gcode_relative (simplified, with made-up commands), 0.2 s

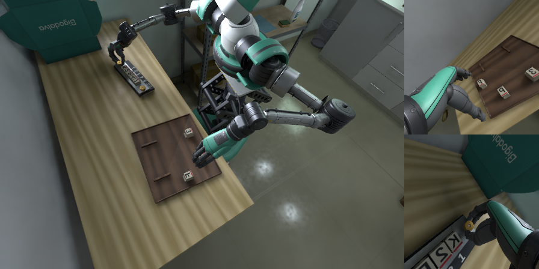R 578 -306 47, 0 2 -100, 65 -76 -2, 21, tips 13 28 124, 23 65 125, 6 64 125, -10 42 56, -22 41 52. L 383 416 176, 0 -1 -100, -100 1 0, 96, tips 15 12 123, 21 -106 124, 4 -106 125, -13 -107 122, -28 -104 102. Base. Camera 573 638 786, -27 -42 -86, -91 40 9

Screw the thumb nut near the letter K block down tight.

T1 G91 G1 X0.0 Y0.0 Z-0.5 A0.0 B0.0 C-5.8 S23.2
T1 M100 (thumb) -0.6 -3.1 0.5
T1 M100 (index) 0.3 3.0 0.2
T1 M100 (middle) -0.1 1.5 0.0
T1 M100 (ring) 0.1 -1.0 1.5
